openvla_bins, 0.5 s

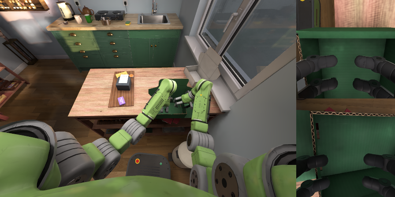R 247 54 780, -30 48 82, -95 -10 -29, 46, tips 18 -31 130, 18 32 130, -18 32 131, -18 -32 130. L 115 74 772, 0 57 82, 0 -82 57, 22, tips 19 19 131, 18 -19 131, -18 -19 131, -18 19 131. Base. Camera 1524, 0 -57 -82

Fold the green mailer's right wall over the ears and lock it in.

128 128 128 128 128 128 100 128 128 128 128 128 128 128 128 128 128 128 128 129 148 175 127 125 126 45 128 128 128 128 128 128 128 128 128 128 128 128 128 128 128
